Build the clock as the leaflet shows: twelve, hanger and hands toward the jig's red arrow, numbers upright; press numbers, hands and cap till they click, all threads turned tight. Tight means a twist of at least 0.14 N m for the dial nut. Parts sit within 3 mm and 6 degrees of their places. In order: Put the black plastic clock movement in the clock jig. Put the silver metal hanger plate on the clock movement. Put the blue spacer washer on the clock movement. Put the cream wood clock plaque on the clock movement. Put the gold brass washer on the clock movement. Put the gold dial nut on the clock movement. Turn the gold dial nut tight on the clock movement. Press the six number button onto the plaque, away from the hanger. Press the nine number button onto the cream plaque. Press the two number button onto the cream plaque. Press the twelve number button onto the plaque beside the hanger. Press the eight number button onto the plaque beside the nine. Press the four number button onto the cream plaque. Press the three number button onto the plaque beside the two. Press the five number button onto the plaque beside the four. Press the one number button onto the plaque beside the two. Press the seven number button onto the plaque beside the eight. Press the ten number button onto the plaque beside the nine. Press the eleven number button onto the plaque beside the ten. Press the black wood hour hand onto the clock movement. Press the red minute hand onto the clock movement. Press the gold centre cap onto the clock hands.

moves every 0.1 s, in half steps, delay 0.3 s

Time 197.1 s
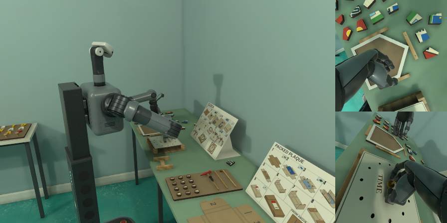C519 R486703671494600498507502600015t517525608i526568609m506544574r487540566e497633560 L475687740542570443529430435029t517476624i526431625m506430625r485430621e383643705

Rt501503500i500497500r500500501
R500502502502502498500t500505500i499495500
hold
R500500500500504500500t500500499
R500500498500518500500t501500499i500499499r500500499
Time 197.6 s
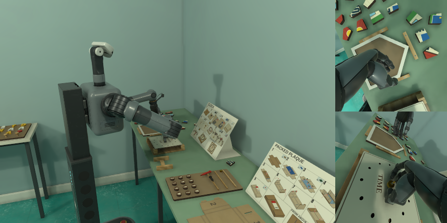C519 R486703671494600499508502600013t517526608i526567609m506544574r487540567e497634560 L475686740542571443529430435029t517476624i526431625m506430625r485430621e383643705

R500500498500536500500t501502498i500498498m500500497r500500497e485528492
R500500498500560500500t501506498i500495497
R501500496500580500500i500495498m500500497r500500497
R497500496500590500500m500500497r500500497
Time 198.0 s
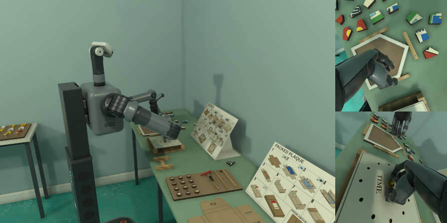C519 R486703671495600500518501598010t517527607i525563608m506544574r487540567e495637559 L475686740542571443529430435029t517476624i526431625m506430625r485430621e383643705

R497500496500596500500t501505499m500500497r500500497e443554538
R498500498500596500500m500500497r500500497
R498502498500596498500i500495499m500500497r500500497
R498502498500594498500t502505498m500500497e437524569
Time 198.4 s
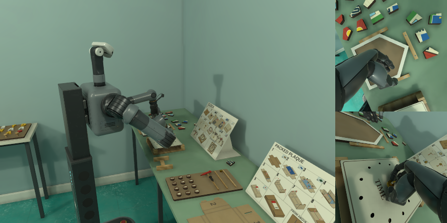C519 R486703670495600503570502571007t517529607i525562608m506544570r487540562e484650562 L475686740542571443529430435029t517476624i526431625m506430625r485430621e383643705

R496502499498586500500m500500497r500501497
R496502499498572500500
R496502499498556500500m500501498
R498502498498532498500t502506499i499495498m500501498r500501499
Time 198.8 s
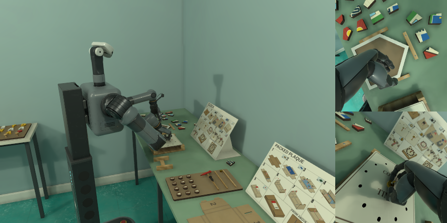C519 R486703670498600506600501509007t516529607i525561608m506544566r487540559e471656576 L475686740542571443529430434029t517476624i526431625m506430625r485430621e383643705

hold
hold
hold
hold
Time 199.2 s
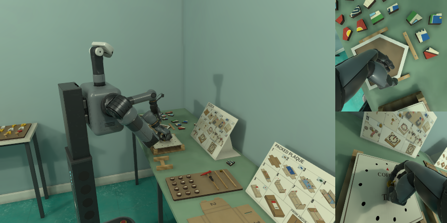C519 R485703670501600506597501475007t516530607i525561609m506545564r487542557e465656582 L475687740542571443529430435029t517476624i526431625m506430625r485430621e383643705

Lt500504500i501494501m500504498r500501499
Lt500515501i502483502m500516487r501512493
Lt500528500i502475501m500526468r502526477
Lt500531498i503471498m500519462r502528457
Lt500524497i502480497m500509470r501517458
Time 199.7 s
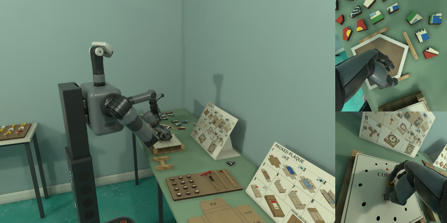C519 R485703670501600505597501476007t516530607i525561609m506545563r487542557e465656582 L475686740542570443529430435031t517478624i526427625m506432623r485431620e383643705

Lm500502481r500505473
Lr500499488
Lm500500495r500499494
Lm500500498
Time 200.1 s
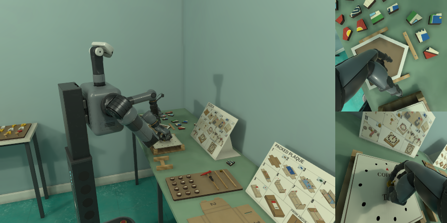C519 R485703670501600505597500476007t516530607i525561609m506545563r487542557e465656582 L475686740542570443529430435068t517510623i529396624m506455582r487461575e383643705

hold
Rt503504499r500501500 Lt500493502i500501501
Rt501502500i500498499 Lt500486502i499507501
Rt500499500i500501500r500499500 Lt500483499i499511501
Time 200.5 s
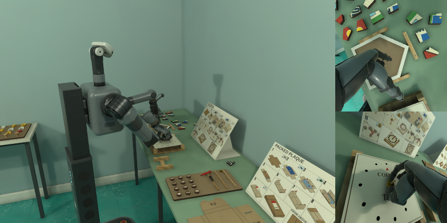C519 R485703670501600505597500476007t516530607i525561609m506545563r487542557e465656582 L475686740542570443529430435071t517513622i529395624m506456575r487460567e383643705

Rr500499500 Lt500487496i499514499
Rt500498500i500502500 Lt500489490i499512495
Rt500497500i500502500 Lt500488486i499512488
Rt500495501i501504500 Lt500489488i499512485
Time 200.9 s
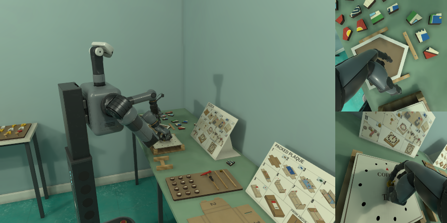C519 R485703670501600505597501476008t516529607i525562609m506545563r487542557e465656582 L475686740542570443529430435048t517496622i528407625m506456575r487460567e383643705

Rt500496500 Lt500490493i499510489
Rt500499500i500503500m500499505r500499504 Lt500491497i499510495
Rt501500500m500498507r500499505 Lt500495499i499506499
Rt501501500m500498507r500499505 Li499505500
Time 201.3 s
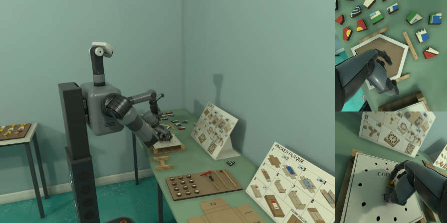C519 R485703670501600505597501475014t516525608i526566609m506545563r487542557e465656582 L475686740542571443529430435026t517482608i527424610m506456575r487460567e383643705

Rm500500506r500500506 Li499503500
Rm500500505r500500505
Li500500501
Rm500500502 Li500503499m500500499r500500499
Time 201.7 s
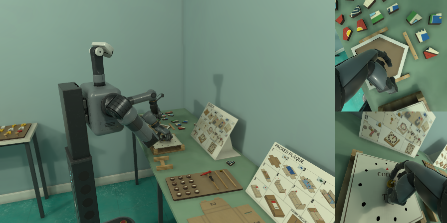C519 R485703670501600505597501475014t517525607i526567609m506543571r487540563e465656582 L475686740542571443529430435017t517477607i526431609m506456575r487460567e383643705

Li500501500m500499500r500500501
Lt500499500i500502499m500499500r500500501
Li500499500m500500501
hold
R500496500 Lr500500499
R500492500
R500484500
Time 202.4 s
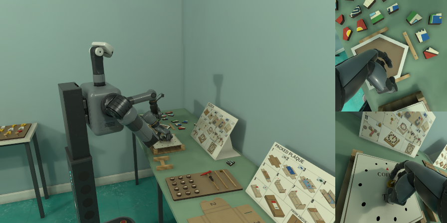C519 R485703670501600505597501476014t517525607i526567609m506544575r487541566e465656582 L475686740542571443529430435016t517476607i526432608m506456575r487460567e383643705

R500474500
R500466500
R500462498e512492502
R505458491500496500500 L502500488504506501500
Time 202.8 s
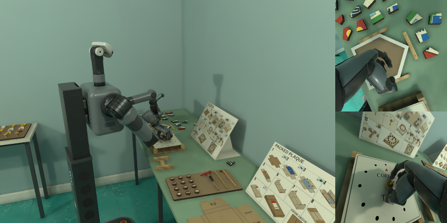C519 R485700670501600505597501476014t517525607i526567609m506544575r487541566e466656583 L475686740542570443529430435016t517476607i526432609m506456575r487460566e383643705

R513458480500490500500 L504500473508512503500
R527470460500470500500 L508500456513518504500
R538488438500446500500 L509498446517524504500
R546498423498434498500e566494368 L510498442519526503500
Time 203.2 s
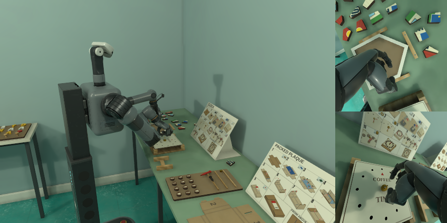C519 R486691668500600505598501479014t517525607i526567609m506544575r487541566e469655580 L475687737539573443526432431016t517476607i526432609m506456575r487460566e383644704

R549500418498432498500e561476360 L510500442519526505500
R549498418498432498500e551464356 L510502442517526506500
R547498419498432498500e537450358 L510502442517526504500
R547500419498432498500e527436363 L510502442517526504500
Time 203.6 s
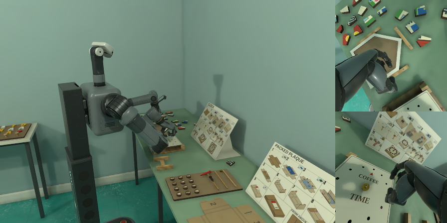C519 R496690652499600504597500524014t517525607i526567609m506544575r487541566e482654554 L477687725525581448514443419016t517476607i526432609m506456575r487460566e381645704

R549500418500430498500e521420372 L510500442517526506500
R549500418500430500500 L510500440517526506500
R549500418498432500500 L510502442519526503500
R550500420498432500500 L510502442518526500500
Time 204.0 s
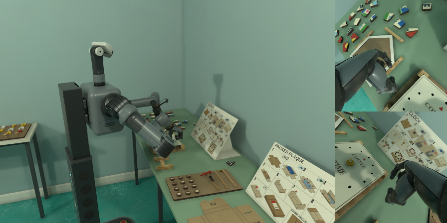C519 R506690635499600502572499569014t517525607i526567609m506544575r487541566e489640525 L479688713513588455499455411016t517476607i526432609m506456575r487460566e382645703

R552500422498432500500 L508502442518526498500
R548498427500438500500 L506502445516526496500
R543498431500444500500 L507502449514524496500
R532500427498444500500 L505502451514522496500
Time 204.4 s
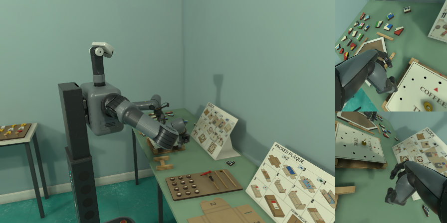C519 R516690617499600500528501596014t517525607i526567609m506544575r487541566e491617509 L480688701504594466482468407016t517476607i526432609m506456575r487460566e384646702

R520500412498444500500 L507502449516522496500e506500501
R508500396498442500500 L506502445518524496500e510498501
R496500381498436500500 L506500443518524496500
R489502376500432502500 L508502440517526494500
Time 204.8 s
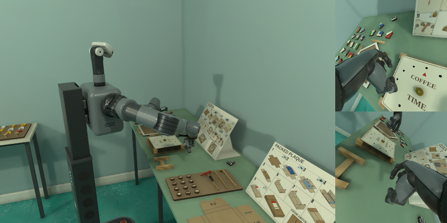C519 R523690600500600500485500599014t517525607i526567609m506544575r487541566e491604505 L482689690502597477464479409016t517476607i526432609m506456575r487460566e385647702

R486510387498434502500 L508504442517526494500
R489524409498442502500 L507504447516524496500
R494550440498466502500 L505508461512518496500
R495568466 L503512477508512499500
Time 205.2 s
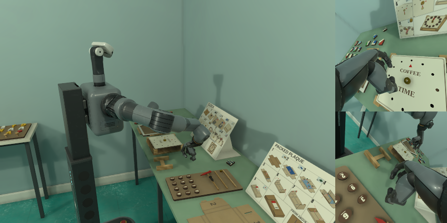C519 R521690575502600501441500581014t517525607i526567609m506544575r487541566e486600499 L484689677502599490447493416016t517476607i526432609m506456575r487460566e387648701

R496562486 L501516490
R499542496 L499516496
hold
R500504500
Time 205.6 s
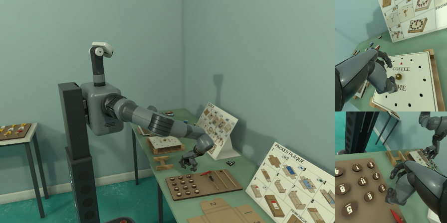C519 R520702566500600501430500571014t517525607i526567609m506544575r487541566e486605500 L484691672503600497439499421016t517476607i526432609m506456575r487460566e389649699

R500500500 L500500500
hold
L500502500
L500508502
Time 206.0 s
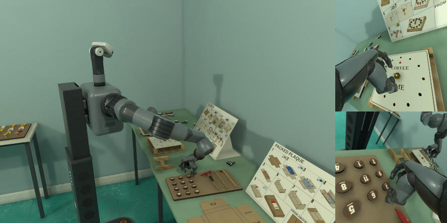C519 R520704566501600500430500571014t517525607i526567609m506544575r487541566e487607501 L484693672503600496439499421016t517476607i526432609m506456575r487460566e389649699

L501516504500500498500
L501526504
L500534502e498502498
L502532500
L502526502
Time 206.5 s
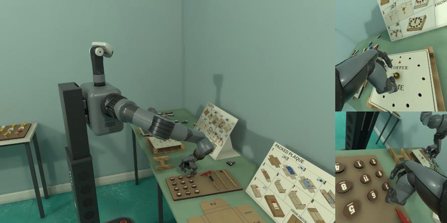C519 R520704566501600500430500571014t517525607i526567609m506544575r487541566e487607501 L484695672504600496439499421016t517476607i526432609m506456575r487460566e388650699

L500520500
L500512500
hold
hold
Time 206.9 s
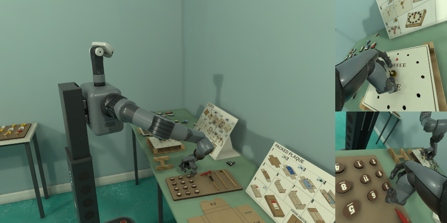C519 R520704566501600500430500571014t517525607i526567609m506544575r487541566e487607501 L485702672503600496439499421016t517476607i526432609m506456575r487460566e388650698

L498502498i500501500
L496504499498500500500t500494500i499506500
L498504500t500489500i499510500
L500504500t501496499i500503499m500500499
